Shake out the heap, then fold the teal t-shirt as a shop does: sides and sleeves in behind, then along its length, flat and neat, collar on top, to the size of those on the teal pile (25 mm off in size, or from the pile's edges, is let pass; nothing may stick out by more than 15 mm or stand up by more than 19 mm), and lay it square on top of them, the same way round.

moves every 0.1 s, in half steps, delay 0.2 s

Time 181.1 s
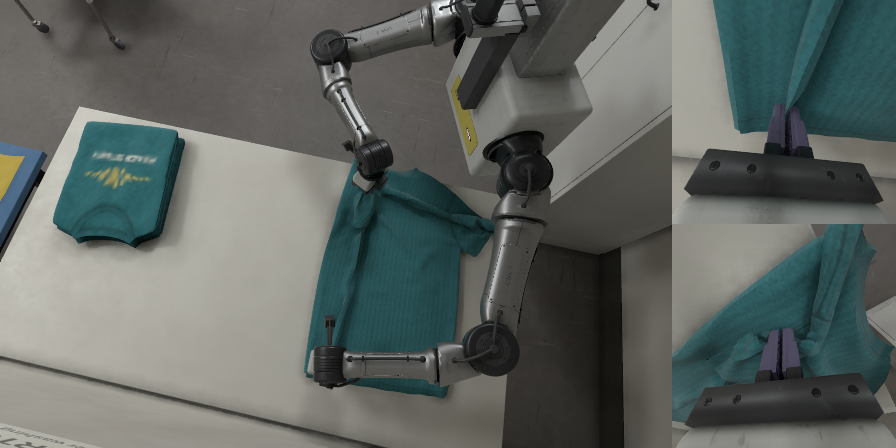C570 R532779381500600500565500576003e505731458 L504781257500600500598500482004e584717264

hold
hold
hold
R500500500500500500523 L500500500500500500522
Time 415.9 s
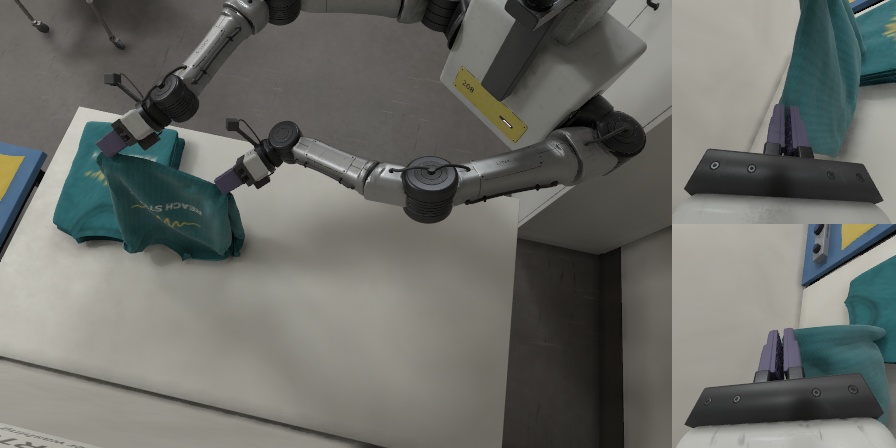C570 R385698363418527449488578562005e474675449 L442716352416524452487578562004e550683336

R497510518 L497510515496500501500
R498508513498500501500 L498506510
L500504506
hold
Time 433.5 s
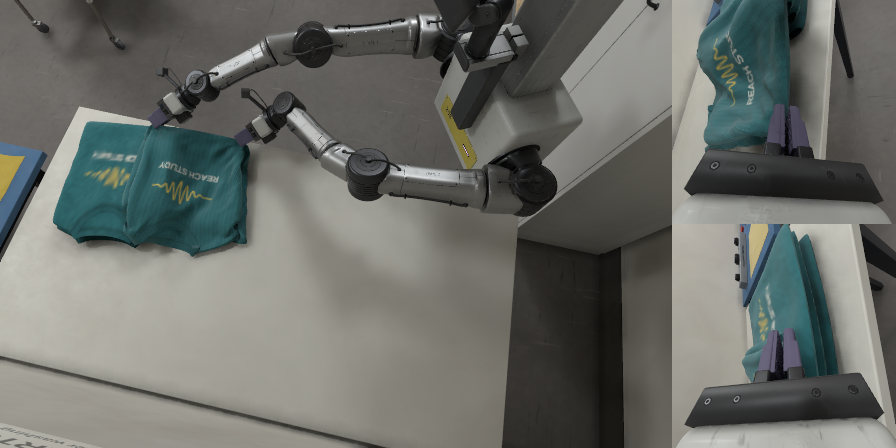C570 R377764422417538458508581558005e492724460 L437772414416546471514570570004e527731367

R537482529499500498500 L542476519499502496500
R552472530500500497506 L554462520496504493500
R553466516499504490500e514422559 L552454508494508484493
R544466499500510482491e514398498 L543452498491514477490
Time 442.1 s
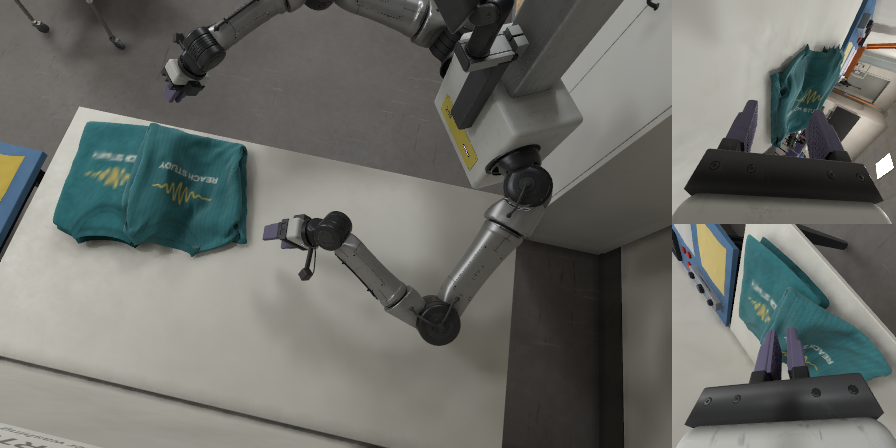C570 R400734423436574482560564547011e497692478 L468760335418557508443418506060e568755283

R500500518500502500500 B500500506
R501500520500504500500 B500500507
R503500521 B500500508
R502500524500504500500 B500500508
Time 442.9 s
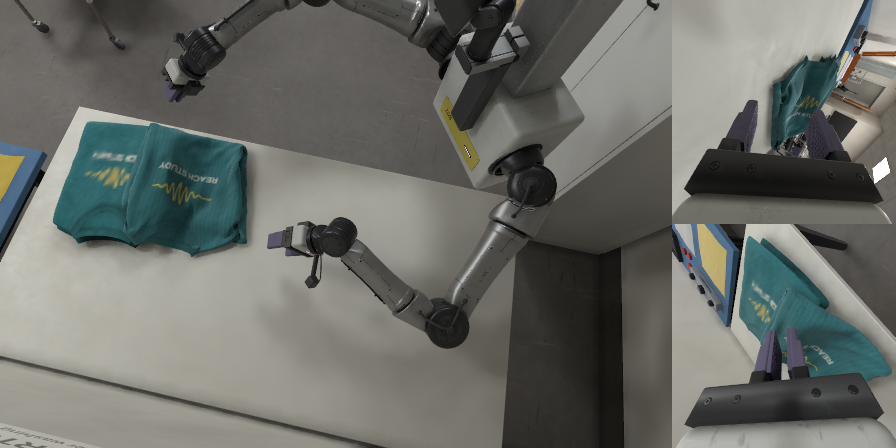C570 R400734424435574482560564547011e496692480 L471760330418557505443418504060e573755282

R501500536500506500500e508488519 B500500512
R503500540500504500500 B500500513
R502500543500504500500 B500500514
R504498541500506500500 B500500514
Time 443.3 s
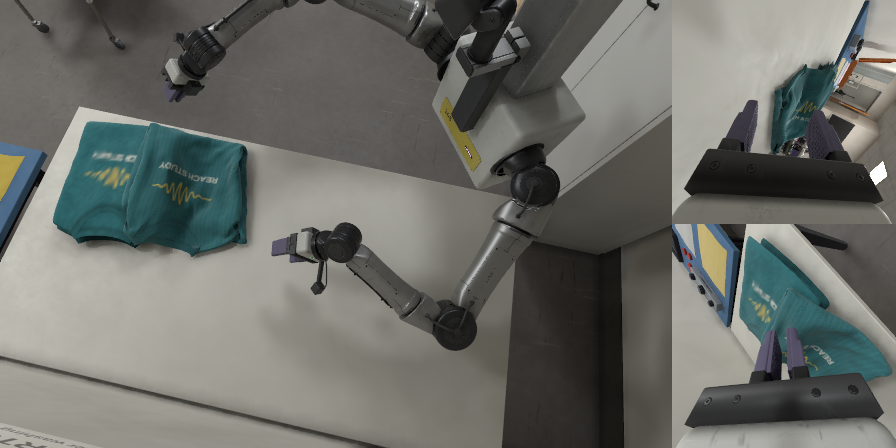C570 R400734424435574482560564547011e495690481 L474760325418557502443418502060e578755280

R504500544502506499500 B500500515
R503500547500506500500 B500500516
R503500547500508500500 B500500517
R503500550500508500500 B500500517
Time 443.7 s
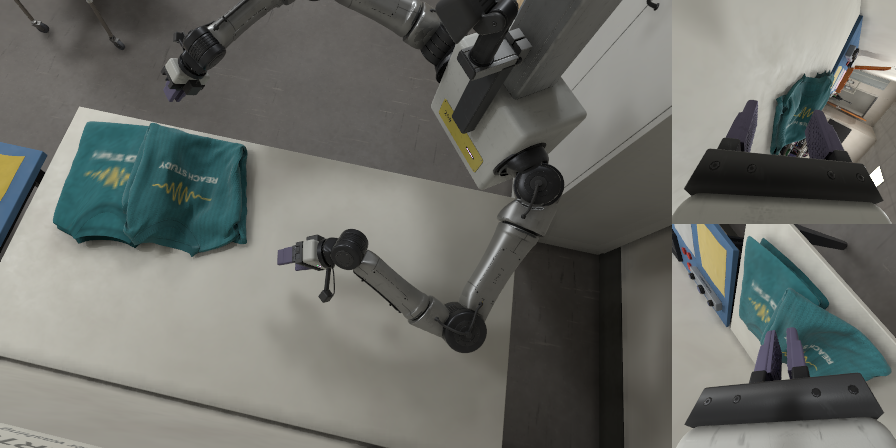C570 R400734424436574482560564547011e493690482 L478760319418557499443418500060e583755279

R503502553500506500500e511494535 B500500517
R503500556500508500500 B500500518
R504498554500508500500 B500500519
R504500557500508500500 B500500519
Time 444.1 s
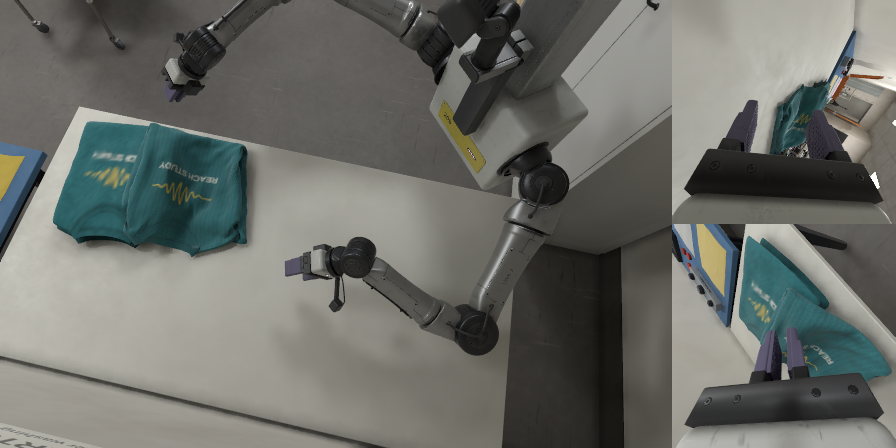C570 R400734424435574482560564547011e492689484 L483760313418557495443418497060e590755278

R504500560500508500500 B500500520
R504502560500508500500 B500500520
R505500561500508500500e517496541 B500500521
R505500564502508499500 B500500521
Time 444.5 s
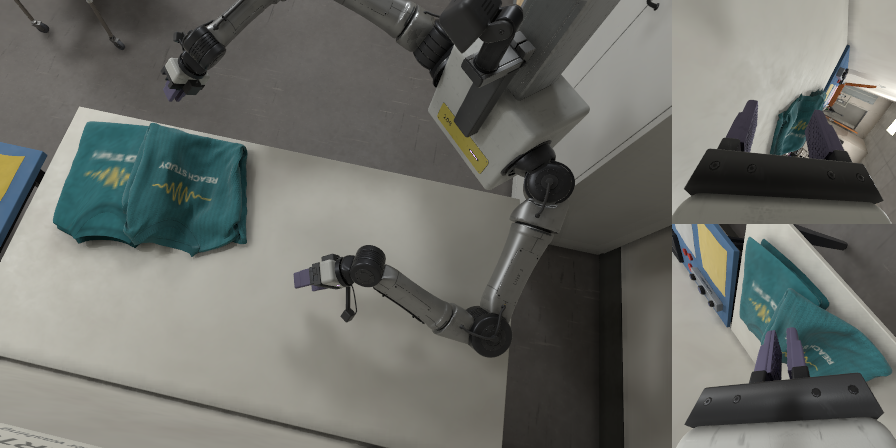C570 R400734424435574482560564547011e491689486 L489760305419557490443418493060e598755277

R505500564500508500500 B500500522
R505500567500510500500 B500500522
R504498570500510500500 B500500523
R505502567500510500500 B500500523
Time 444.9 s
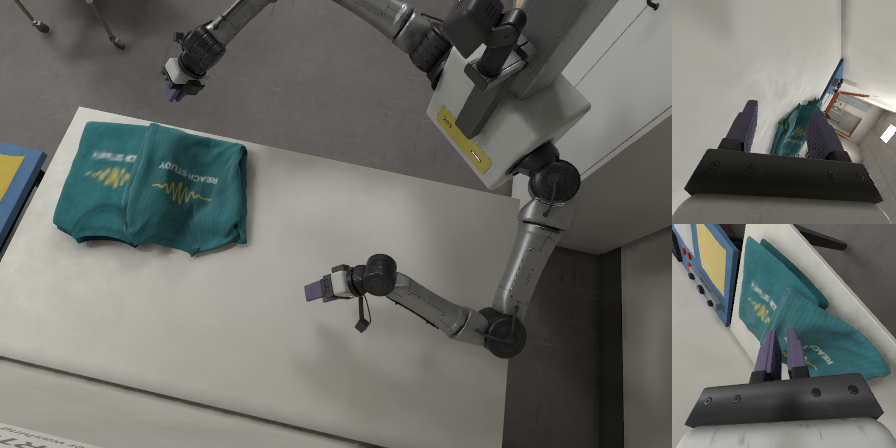C570 R400734424436574482560564548011e489689488 L495760299419557486443418490060e607755276

R504500570500510500500 B500500523
R506500571500510500500e520508548 B500500524
R506500571500510500500 B500500524
R506500571500508500500 B500500524
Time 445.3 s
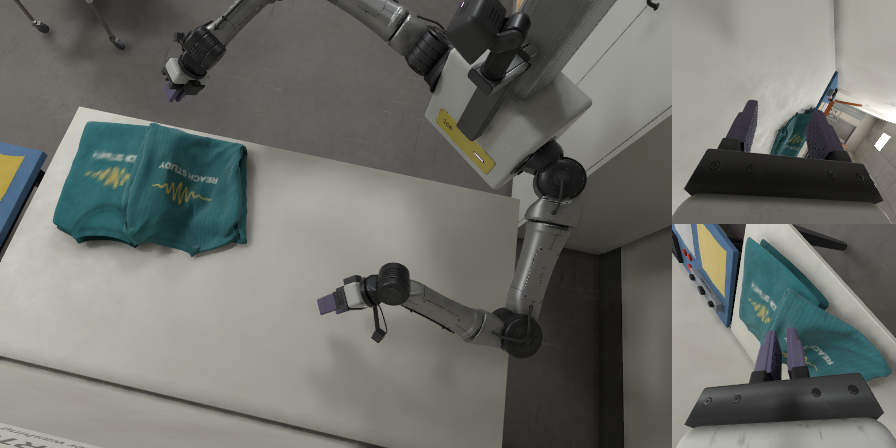C570 R400734424435574482561564547011e487692490 L504760290421557479444418486060e616755276

R504500576502510499500 B500500525
R505500574502510499500 B500500525
R504500573500510500500 B500500525
R505500574500510500500e523526551 B500500525
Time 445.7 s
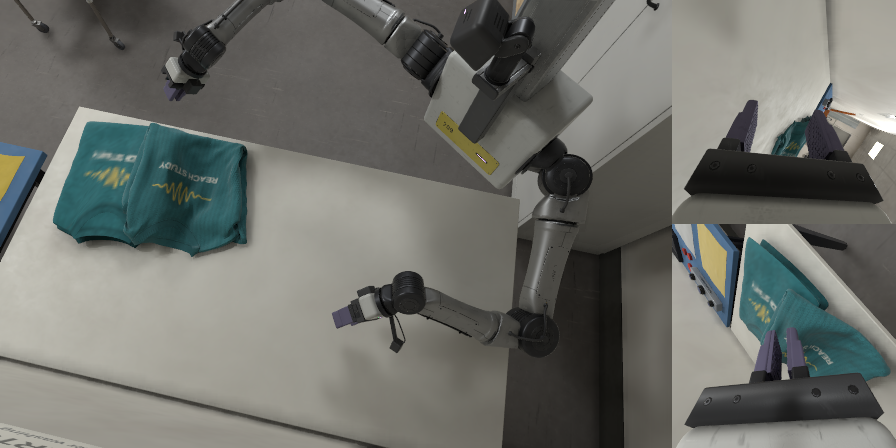C570 R400734425435574482560564547011e486695492 L512760284422557474445418483060e626756277

R505500577500510500500 B500500526
R505500574500510500500 B500500526
R505502574500510500500 B500500526
R505498577500512500500 B500500525
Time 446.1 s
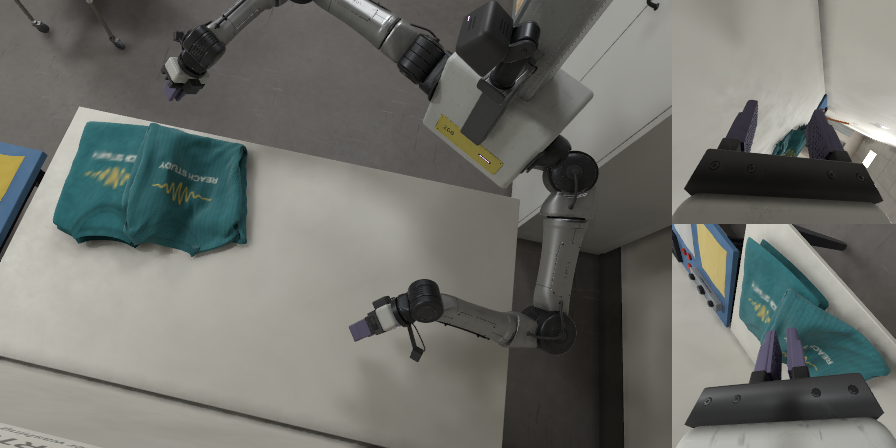C570 R400734424436574482560564547011e484702494 L524760275425557468447418478060e636756278

R505500577500512500500 B500500526
R507500576500510500500 B500500526
R505500574500510500500 B500500526
R504500576500510500500 B500500525
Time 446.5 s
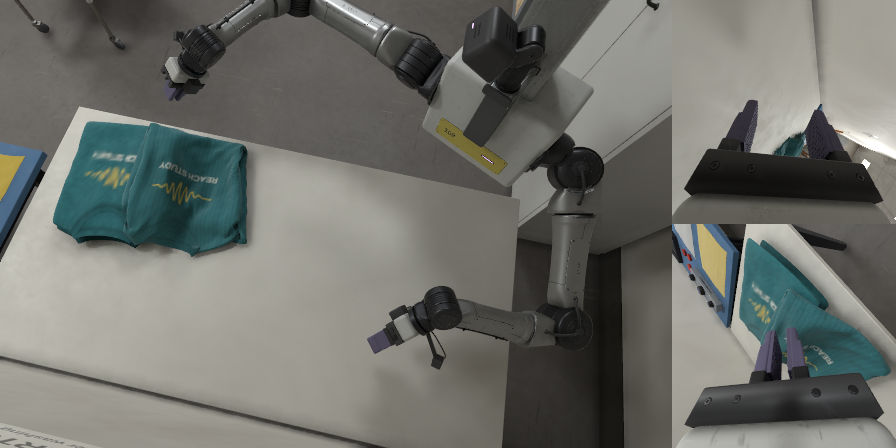C570 R400734424436574482561564547011e482714494 L534760269427557462449418474060e647756280

R504502576500510500500e519574523 B500500526
R505502574500510500500e517576514 B500500526
R507500573501510502500e519568513 B500500526
R505500574501512502500e519560510 B500500525
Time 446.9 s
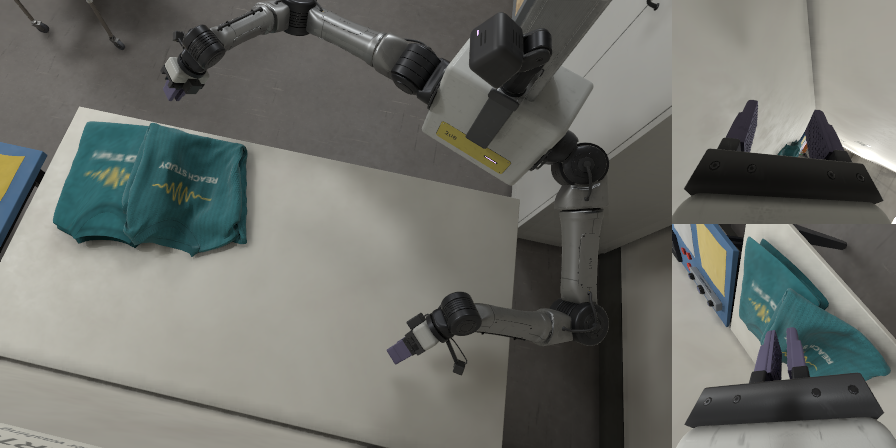C570 R400734424436574481560564547011e480729490 L546760264430557457451418470060e657756283

R505504577500512500500e519554510 B500500525
R505500574500510500500e519546510 B500500526
R505500574502510499500e518542509 B500500525
R504500576500510500500e518538509 B500500525
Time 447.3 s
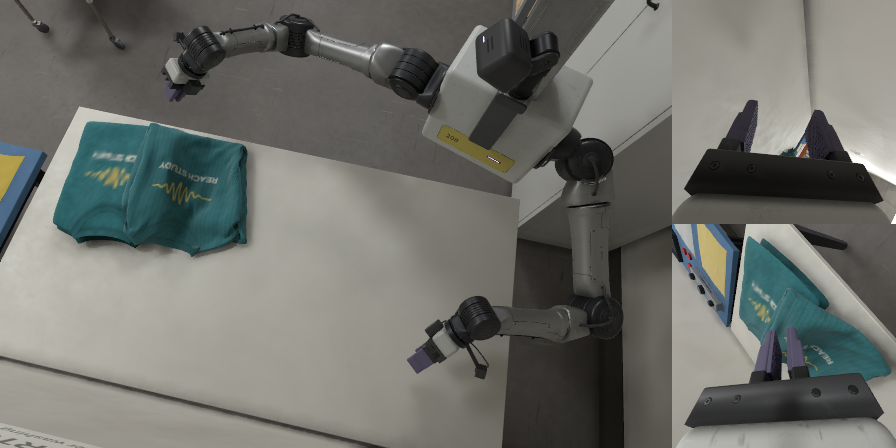C570 R400734424435574482560564547011e479743482 L556760259434557452453418467060e666755287

R504500573500510500500e519534510 B500500525
R506502571500510500500e518528511 B500500525
R506502571500512500500e518528511 B500500524
R504500570500510500500e516524510 B500500523
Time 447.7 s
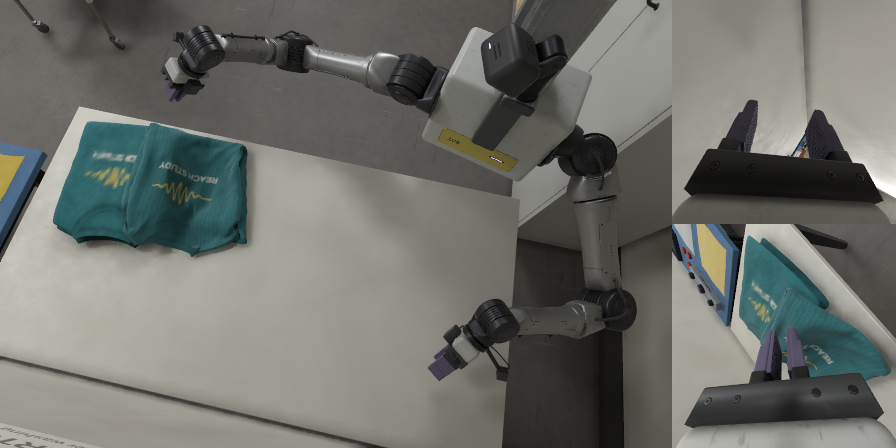C570 R400734424436574481560564547011e478751474 L569760255438557447456418463060e676755292

R503498568500510500500e515520511 B500500523
R504500570500510500500e515520511 B500500523
R505502567502510499500e515518511 B500500523
R505500564502508499500e515516511 B500500522
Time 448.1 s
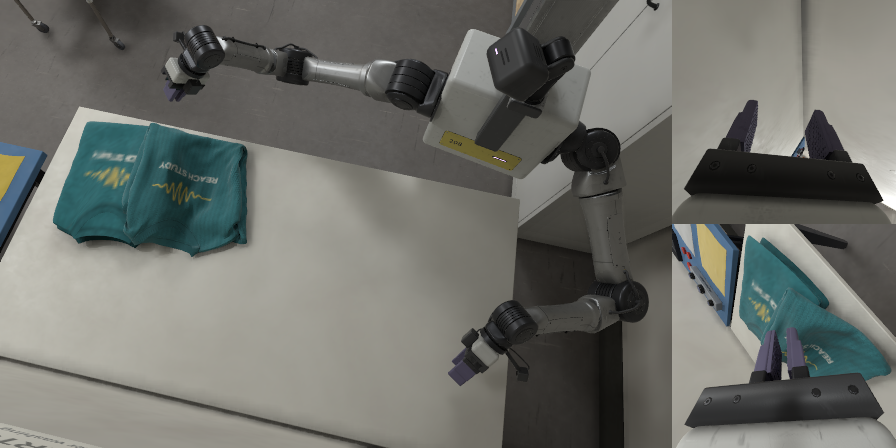C570 R400734424436574481560564547011e477756467 L580760253442557442459418460060e684755296

R505500564501510502500e515514514 B500500522
R505500564500510500500e513514512 B500500521
R504500563500508500500e512512511 B500500521
R504500560500508500500e512512511 B500500520
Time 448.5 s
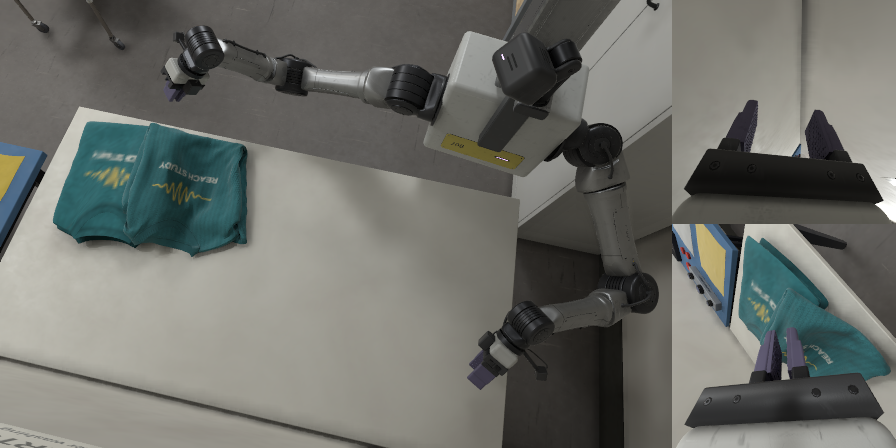C570 R400734424436574482561564547011e477760461 L591760251446557439462418457060e692755301

R504500557500508500500e510510512 B500500520
R503500556500508500500e510508512 B500500519
R503500556500508500500e510508512 B500500519
R504500554500508500500e510508512 B500500518
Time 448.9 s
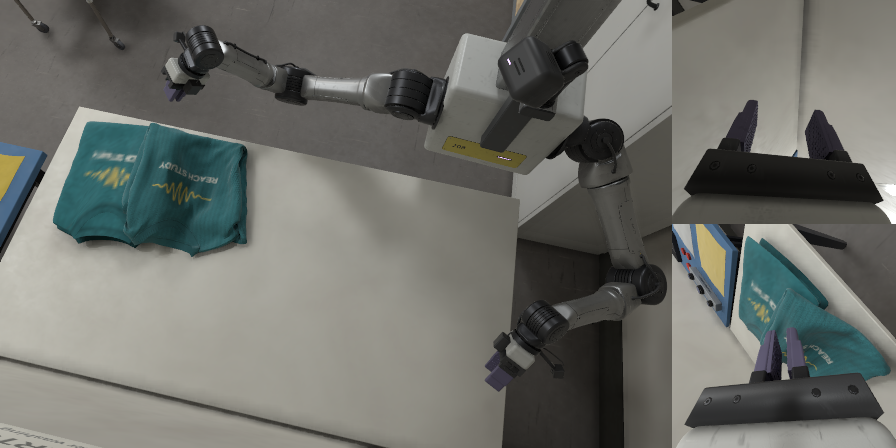C570 R400734424436574481561564547011e477763455 L601760250450557435464418455060e698756307

R504502551500508500500e509508511 B500500518
R503500550500508500500e509506511 B500500517
R502500548503506500500e508504512 B500500516
R502500546502506499500e508504512 B500500515
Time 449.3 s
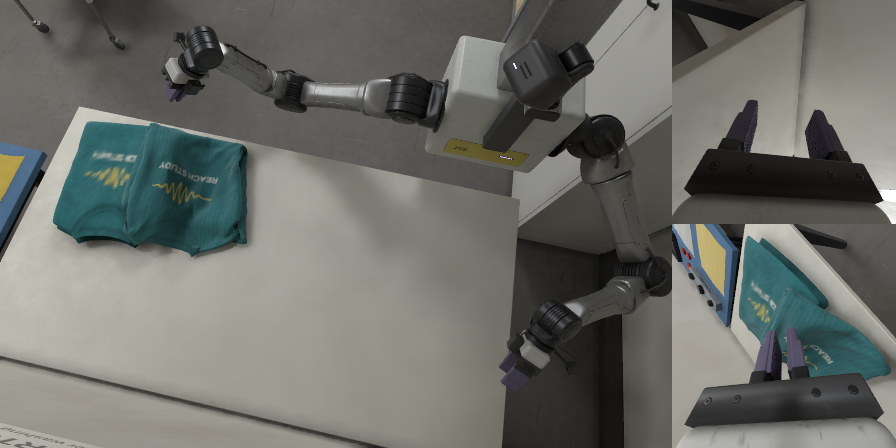C570 R400734424436574481561564547011e477764450 L609760249453557433467418453060e704756311

R504500544500506500500e506504510 B500500515
R502500543500506500500e508504509 B500500515
R503500540500506500500 B500500514
R503500537500506500500 B500500513
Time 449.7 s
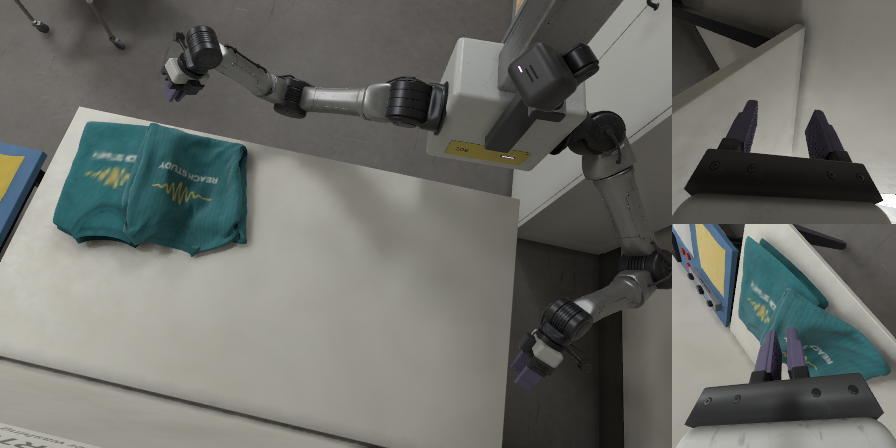C570 R400734424436574482561564547011e476765446 L618760250456557431469418452060e709756316

R501500536 B500500512
R502500533500504500500 B500500511
R503500531500504500500 B500500511
R503500529500504500500e503504503 B500500510
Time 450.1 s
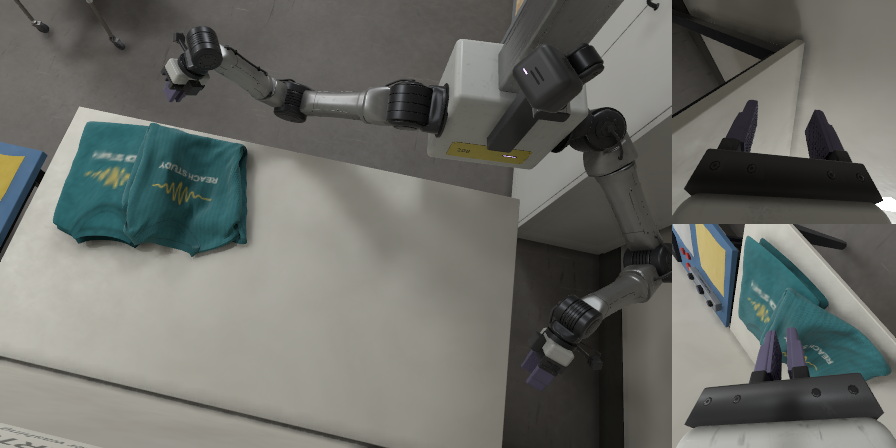C570 R400734424436575481561564547011e477766443 L624760250459557429471418451060e713755320

R502500527500504500500e501502502 B500500509
R500500524500504500500e503502503 B500500508
R501500523501504502500 B500500508
R501500520 B500500507
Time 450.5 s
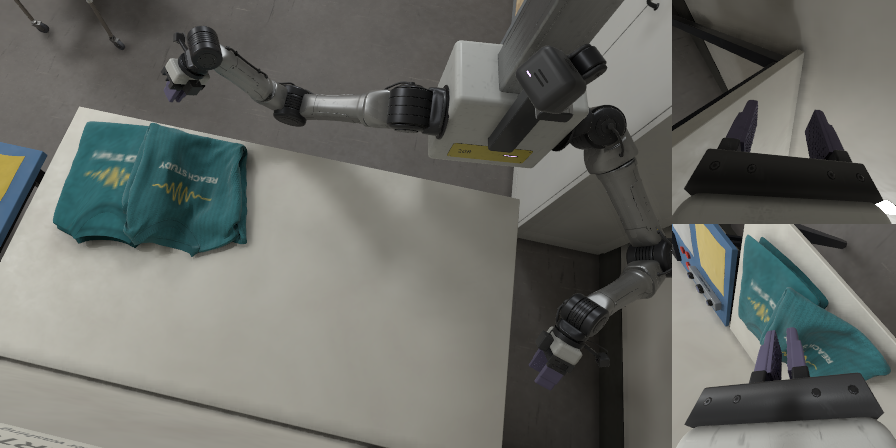C570 R400734424436574481561564547011e476766440 L629760250461557428473418450060e715756323

R501500517500502500500 B500500506
R500500516 B500500505
R500500513500502500500 B500500504
R501500510500502500500 B500500503
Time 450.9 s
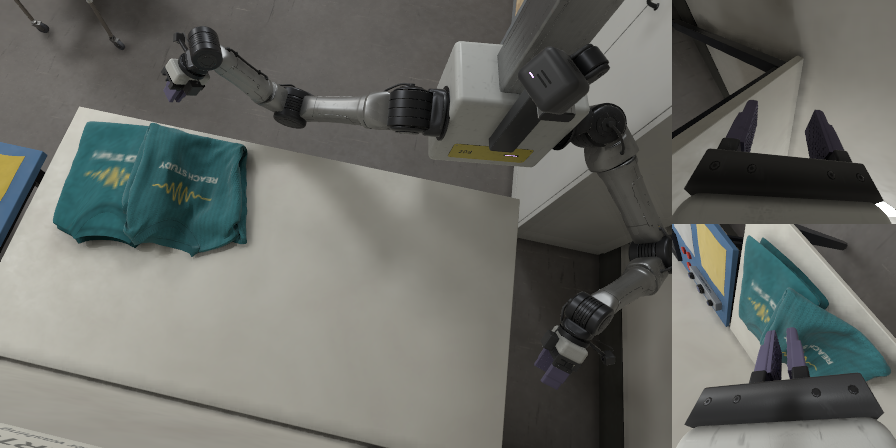C570 R400734424436574482560564548011e477766439 L633760251463557427474418449060e717755325

R501500507500502500500 B500500503
R500500506
hold
R500500503
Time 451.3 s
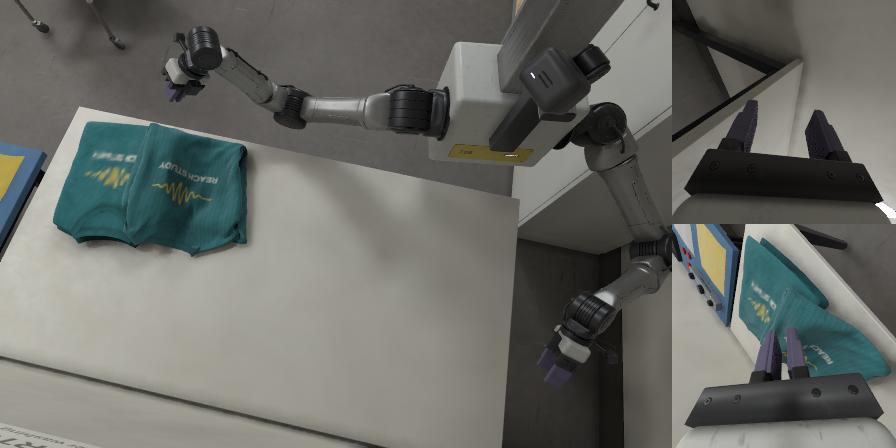C570 R400734424436574482560564547011e477766438 L634760251464557427474418449060e718755326

hold
hold
hold
hold
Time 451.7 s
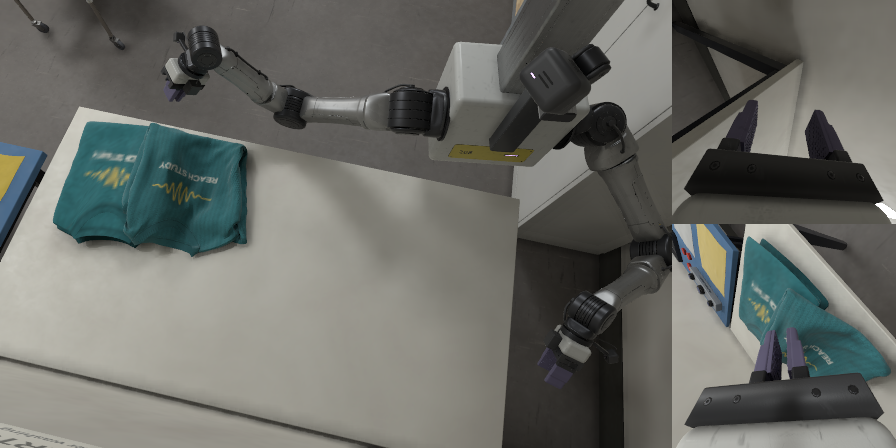C570 R400734424436574482560564547011e477766438 L634760251464557427474418449060e718755326

hold
R497496500
R493494498e498490510
R490492498e497484515
R487490498500502500500e497482515
R486486496e496478517
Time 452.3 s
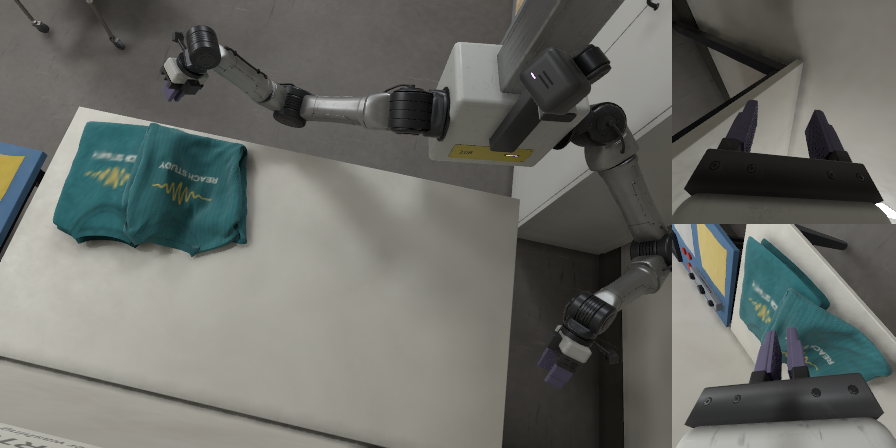C570 R399734424436574482561564547011e477765439 L634760251464557427474418449060e718756326

R484486493501502502500e496474520
R481484493e495470522
R479484491500502500500e495464525
R478482490e494460524
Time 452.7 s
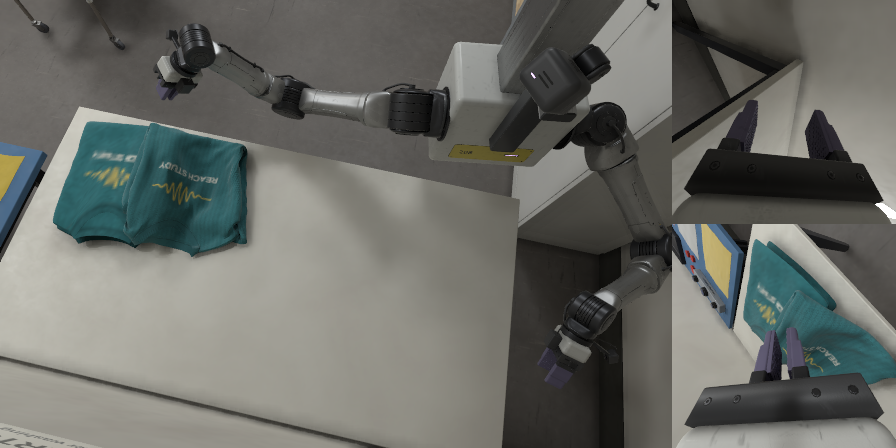C570 R396731423435574483561564547011e476761443 L634760251464557427474418449060e718755326

R477480485497504500500e493458519
R476482481e493454519
R475482480499504498500e491450518
R475482477499504498500e492448515
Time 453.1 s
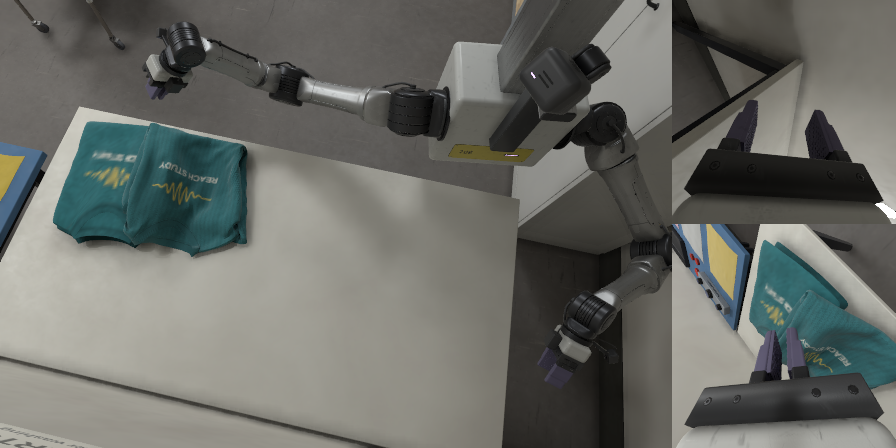C570 R391727420435574483562564545011e474752448 L634760251464557427474418449060e718755326

R472484474496506498500e491444511
R473486471496506498500e491442508
R473488468495506497500e490440503
R474490467495506497500e492444499
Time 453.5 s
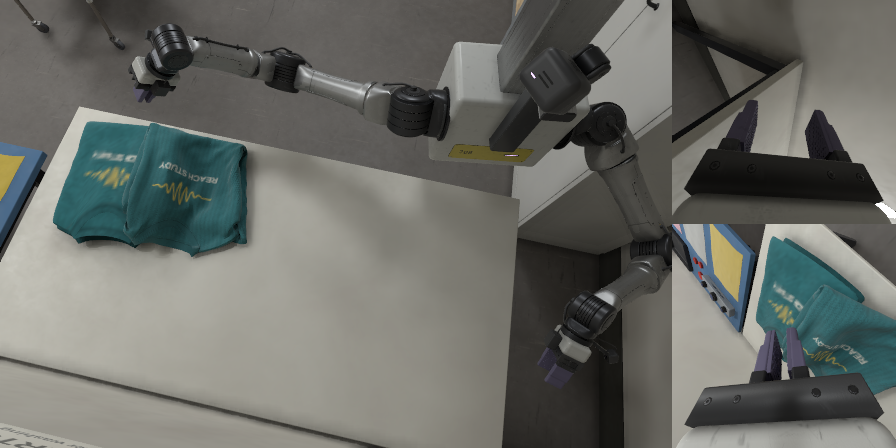C570 R385724415436575485565564541011e472741451 L634760251464557427474418449060e718755326

R473494465495508497500e489440493
R474498464495510497500e489440491
R474502464493510495500e490446485 Le500500500
R474504464493510495500e490450479 Le500500500
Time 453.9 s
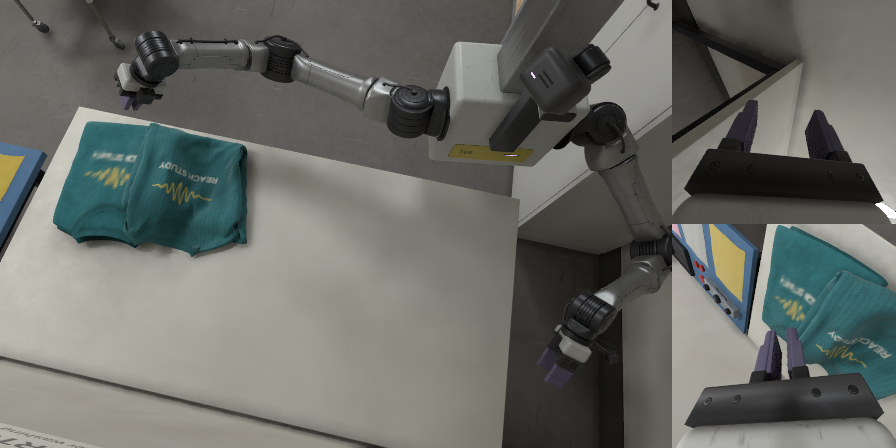C570 R380722409437576485568563537011e470728450 L634760251464557427474418449060e718755326

R474508464493512495500e489452475
R477512464492512497500e488458474
R477514467492514497500e494462474
R478516471493514498500e492466472
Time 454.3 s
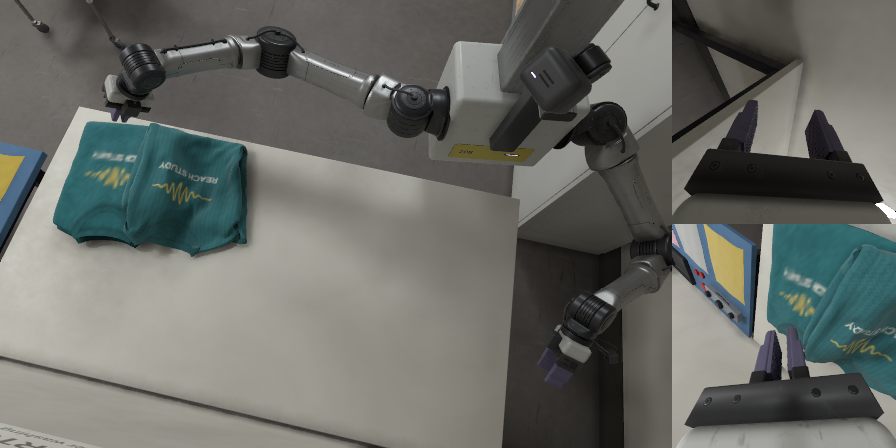C570 R374723400439578487574562526011e468717446 L634760251464557427474418449060e718755326

R479518473495514497500e492468470
R481520474495514497500e491472468
R481520477493512498500e492478470
R482520482493512498500e494482471
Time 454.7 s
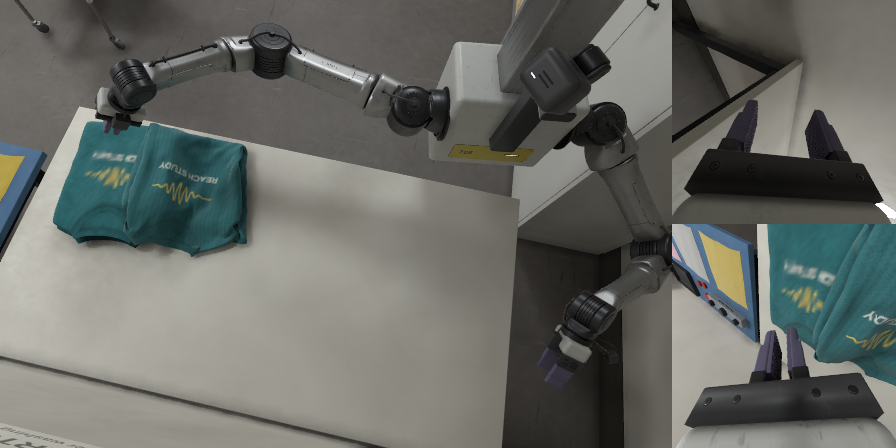C570 R369727394440579489577561515011e466709440 L634760251464557427474418449060e718755326

R483522483494512500500e495484473
R485520486494512500500e495488475
R487518490494512500500e495492478
R488516492494510500500e496492480
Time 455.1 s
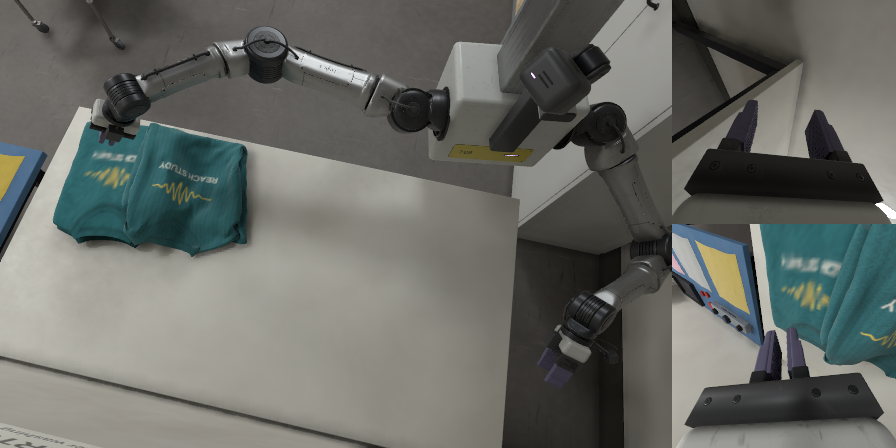C570 R365732389439579491579561505011e464705433 L634760251464557427474418449060e718755326

R489516493497508500500e497494481
R490514495497508500500e496500483
R492510497498508501500e497500487
R495508497498506501500e498498491
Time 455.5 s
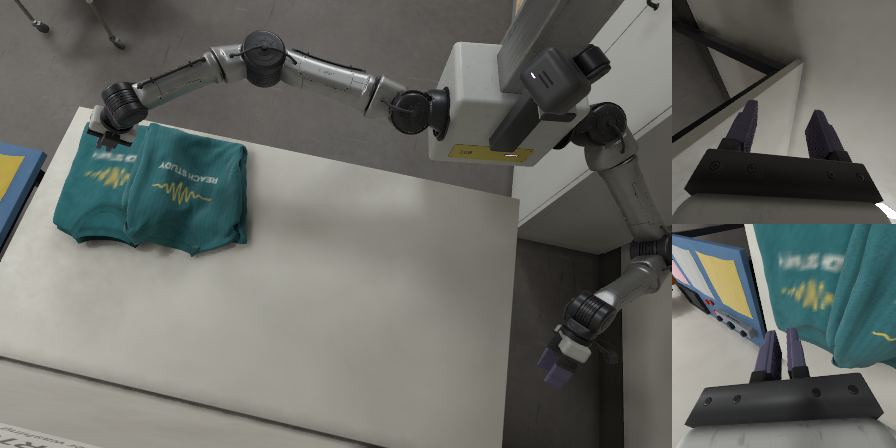C570 R363735388439579493579561498011e464704429 L634760251464557427474418449060e718756326

R496506498e500498494
hold
hold
hold
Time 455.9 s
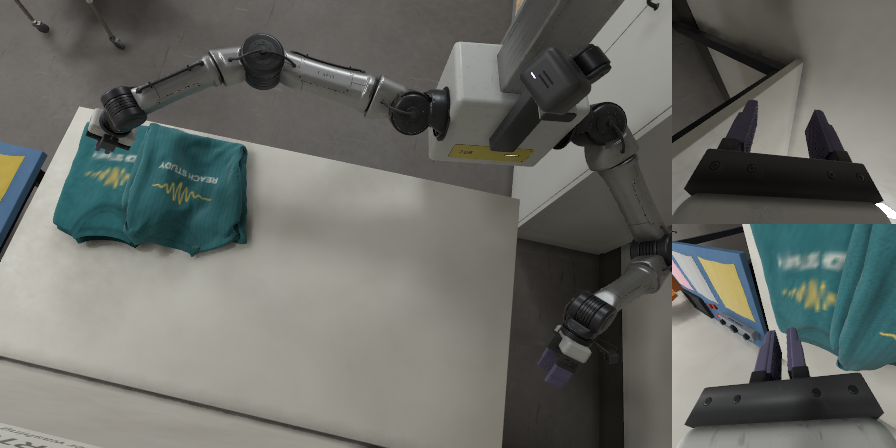C570 R361737387439579494579561494011e463704426 L634760251464557427474418449060e718755326

hold
R508498494501500504509
R515498484502500512533
R526502475504500523500
R532506470505498530540
